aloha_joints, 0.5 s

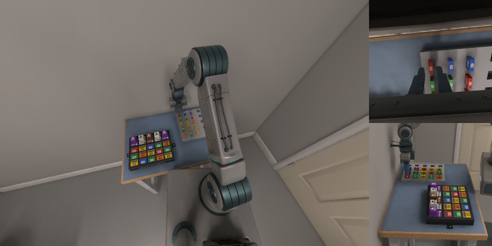R joints -14 40 5 98 -5 41 11, 570 162 62, 1 0 -100, 19 -98 0, 22. Torso joints 508. Camera -4 147 710, 59 -3 -81, -5 -100 0
[-0.243, 0.706, 0.089, 1.719, -0.089, 0.715, 0.188, 0.20, 0.508]

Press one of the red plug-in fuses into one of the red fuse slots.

[-0.244, 0.751, 0.087, 1.716, -0.090, 0.680, 0.189, 0.20, 0.508]
